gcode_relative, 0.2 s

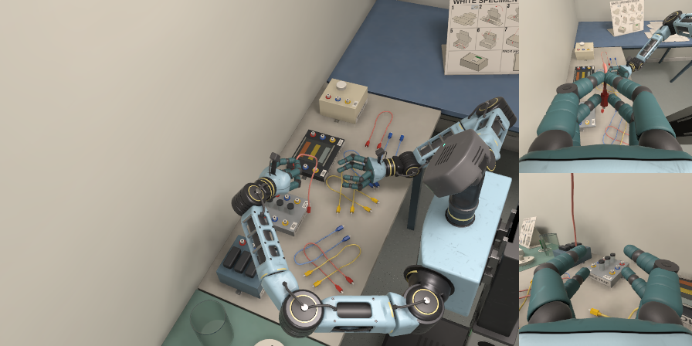R 449 -230 156, 80 59 11, 59 -80 -4, 49, tips 19 -32 131, 19 32 131, -19 32 131, -19 -32 131. L 506 -12 410, -9 -90 -43, -100 9 1, 0, tips 18 5 131, 19 -8 133, -19 -13 131, -19 10 132. Base. Camera -12 835 1615, 38 -51 -77, -88 -46 -13

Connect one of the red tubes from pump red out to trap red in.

T1 G91 G1 X-2.6 Y20.1 Z-0.4 A2.4 B-0.8 C-2.3 S48.9
